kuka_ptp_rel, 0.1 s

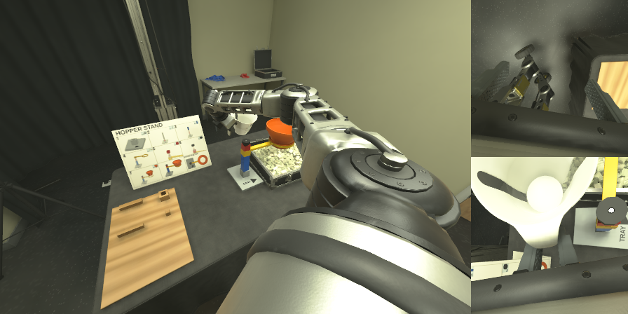R joints 88 62 -97 70 53 -82 -62, 516 -586 277, 12 -61 -78, -95 15 -27, 21. L joints 91 77 -85 135 95 -94 107, 303 274 306, 0 0 -100, 75 -66 0, 110. Torso joints 474. Base. Camera 93 -69 620, 48 -63 -61, -80 -61 0

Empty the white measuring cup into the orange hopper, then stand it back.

R: PTP_REL {A1 0.97, A2 -1.89, A3 -3.26, A4 1.52, A5 1.97, A6 0.27, A7 -0.64}
R: GRIP(0.0)
L: PTP_REL {A1 0.23, A2 -0.02, A3 0.18, A4 -0.06, A5 0.33, A6 -0.25, A7 -0.01}
SET_torso({t1 -1.8})
